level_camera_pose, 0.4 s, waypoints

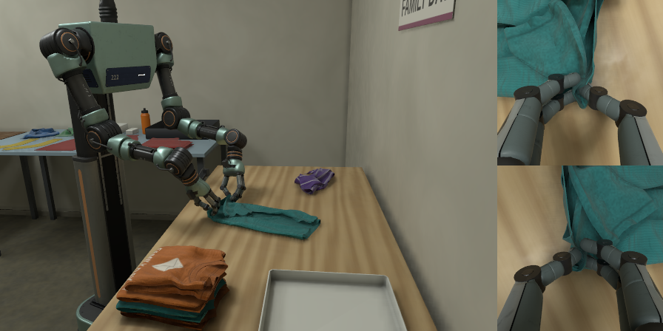R -145 528 1271, 38 87 33, 84 -17 -51, 0, tips 0 -6 143, 12 8 145, -12 9 145. L -80 529 1389, -9 86 -50, -89 16 43, 0, tips 0 6 143, 12 -7 145, -12 -8 145. Base. Camera 565, -1 28 96, 100 3 0
R464632568538587533584483449000t500500500i500500500m500500500 L480632597491586450411516543000t500500500i500500500m500500500 B500500500

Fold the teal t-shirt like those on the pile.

R466626568534586539585491448000t500518490i500485493m500484493 L481626596484585450410509543000t500495498i500505498m500506498
